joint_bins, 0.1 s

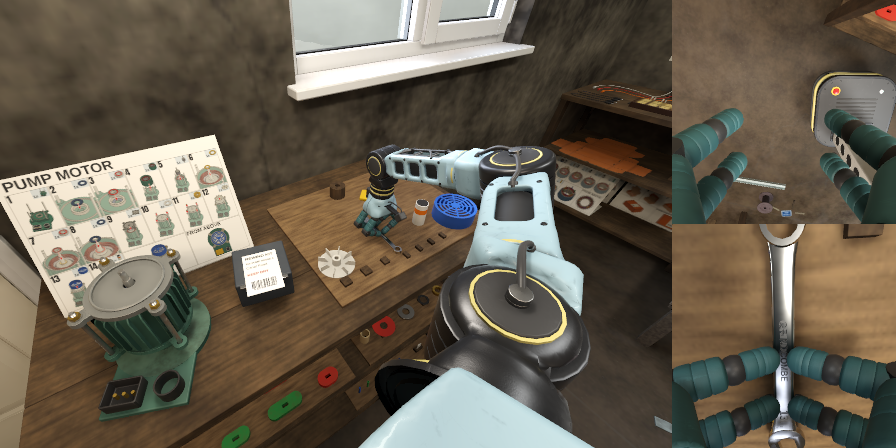R joints 87 88 -108 72 97 -70 -85, 372 -622 17, 0 0 -100, 38 92 0, 3, tips 19 -10 109, 19 10 109, -19 10 109, -19 -11 109. L joints 129 102 -101 128 -79 115 -60, 303 399 242, 0 0 -100, 0 -100 0, 56, tips 19 36 131, 19 -36 131, -19 -37 131, -19 36 131. Torso joints 619. Base. Head -53 41. Camera 102 -69 569, 45 -61 -65, -80 -60 0

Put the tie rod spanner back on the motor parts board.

127 128 128 128 128 129 128 0 128 128 128 128 128 128 128 128 128 128 128 128 128 128 128 128 128 128 128 128 128 128 128 128 128 128 128 128 128 128 128 128 128 128 128 128 128 128
